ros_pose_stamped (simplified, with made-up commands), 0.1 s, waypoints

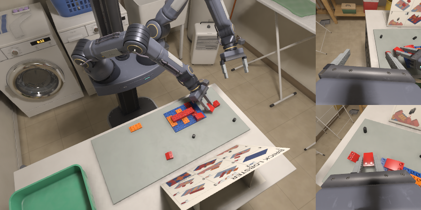R 503 260 900, 63 34 -70, 47 -88 0, 30. L 458 451 1003, 75 -14 -64, -18 -98 0, 110. Base. Camera 909 -254 1748, -52 27 -81, 49 87 -2
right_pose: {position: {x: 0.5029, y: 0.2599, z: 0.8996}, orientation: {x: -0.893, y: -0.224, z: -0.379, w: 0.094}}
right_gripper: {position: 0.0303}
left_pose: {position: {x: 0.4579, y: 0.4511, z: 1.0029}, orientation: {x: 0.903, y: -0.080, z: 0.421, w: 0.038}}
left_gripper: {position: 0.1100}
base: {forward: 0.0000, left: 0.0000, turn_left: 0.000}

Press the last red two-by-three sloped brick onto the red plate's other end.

right_pose: {position: {x: 0.4821, y: 0.2372, z: 0.9199}, orientation: {x: -0.853, y: -0.348, z: -0.361, w: 0.146}}
right_gripper: {position: 0.0003}
left_pose: {position: {x: 0.4576, y: 0.4510, z: 1.0031}, orientation: {x: 0.903, y: -0.082, z: 0.421, w: 0.038}}
base: {forward: 0.0001, left: -0.0007, turn_left: -0.001}
